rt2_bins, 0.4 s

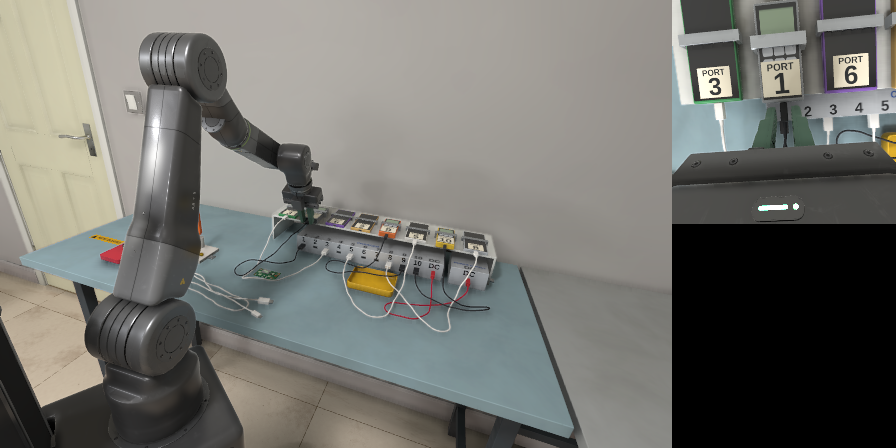R 554 280 112, 32 22 -92, 56 -83 0, 18. Base. Camera 44 -508 505, 57 72 -40, 80 -60 5

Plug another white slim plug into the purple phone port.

0 111 119 147 128 128 114 195 128 128 128
